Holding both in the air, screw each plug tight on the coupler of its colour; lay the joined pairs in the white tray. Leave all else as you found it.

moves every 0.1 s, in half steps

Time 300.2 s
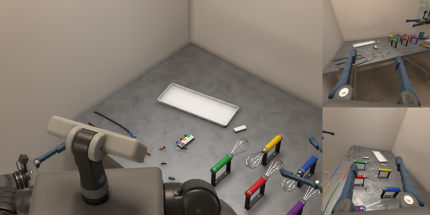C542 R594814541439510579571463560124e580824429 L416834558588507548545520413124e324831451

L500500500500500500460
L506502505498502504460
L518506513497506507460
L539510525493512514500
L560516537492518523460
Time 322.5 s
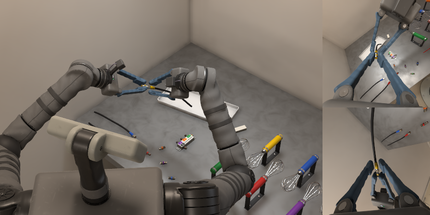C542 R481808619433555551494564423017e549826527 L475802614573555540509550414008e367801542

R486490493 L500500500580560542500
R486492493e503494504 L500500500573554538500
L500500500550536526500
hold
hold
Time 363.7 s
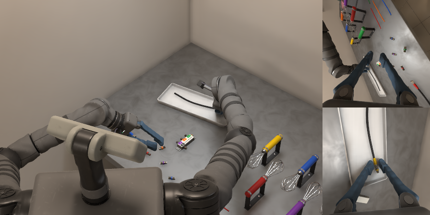C542 R547869656503586550537453580017e551800541 L486839579576566501435575508022e366811537

R455436473 L512528484445458505500
R425426463496504503500e540480486 L517540477423442508500
R400426455491506505500e522478495 L522552473407428510500
R379434452488510507500 L525562470395418513500
R367444453484514510500 L526568468389412514500
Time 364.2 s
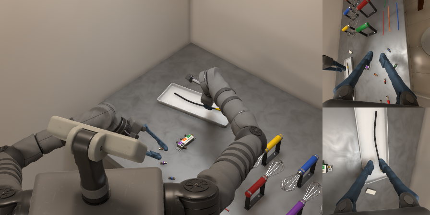C542 R533857650502588548540455580017e558796539 L490847575573568496440561449022e369810538

R361456453479516512500 L526572468393414516500
R356464454476520513500 L523576471401418518500
R351470455474520512500e431460543 L518574475418432515500
R351474455474522512500e422460545 L513566482441450512500
R351476455474524512500 L507550490464468507500
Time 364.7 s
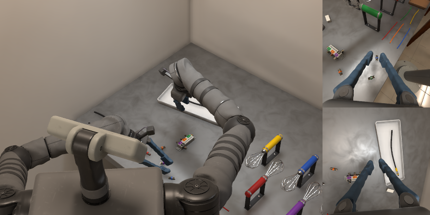C542 R506850641500594535553470579017e548790546 L494861570570570489477508403022e374812539

R350480456472526513500 L504528495482484505500
R354484458472526513500 L501514498
R359486461471524511500
R377490465474522508500
R401492471480518506500
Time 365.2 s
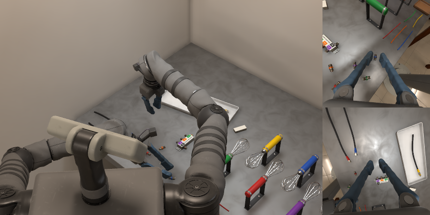C542 R478846632497598518568489573017e528785552 L495865569570571488483500401022e375813538

R432496481487512505500
R461498488492508503500
hold
hold
hold
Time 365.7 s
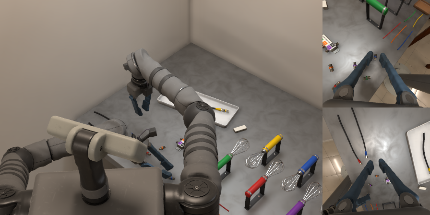C542 R470846630496599512572494569017e519783553 L495865569570571488483500401022e375813538

hold
hold
hold
L505512498500502500500
L511526496500504500500
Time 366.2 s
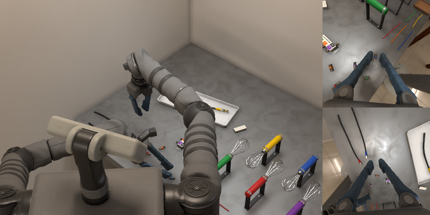C542 R470846630496599512572495569017e519783553 L495865569570571488483500401022e375813538

L513536495
L512538497
L509532500
L504524500
L503516499
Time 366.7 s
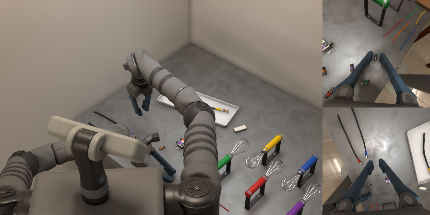C542 R470846630496599512572495569017e519783553 L497871569569571487481500402022e379816537

L500508500
hold
hold
hold
hold
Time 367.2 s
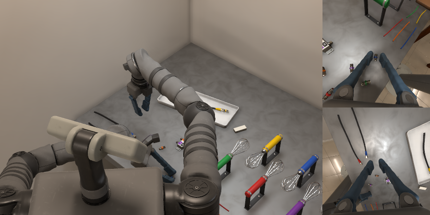C542 R470846630496599512572495569017e519783553 L497872569570571487481500402022e379816537

R502500501500500500505 L500504500500500500490
L500504500500500500490
L500504500500500500490
L500504500500500500480
hold
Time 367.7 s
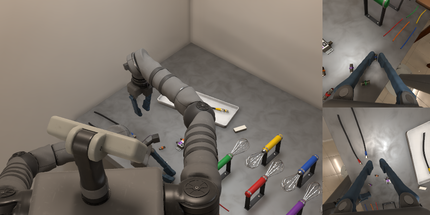C542 R470846630496599512572495569022e520783553 L497872568570571487481500402012e379817537

hold
hold
hold
L499498502
L497482501
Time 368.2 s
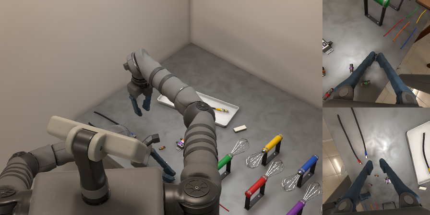C542 R470846630496599512572495569022e520783553 L497872568570571487481500402007e379817537

L493458501
L483428499
L472408494503500499500
L459402489511502496500
R496502500 L448406489520504496500
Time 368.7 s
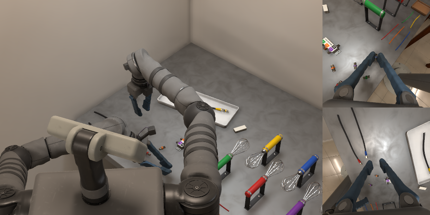C542 R470846630496599512572495569022e520783553 L493859568570571489482502402007e373810539

R486508498498502499500 L440418487531508495500
R474522494496504500500 L435428487539510496500
R459546489493506501500 L431440487548512496500
R446570488492506503500 L431448487552512498500
R442588486492508503500 L428456488557514500500
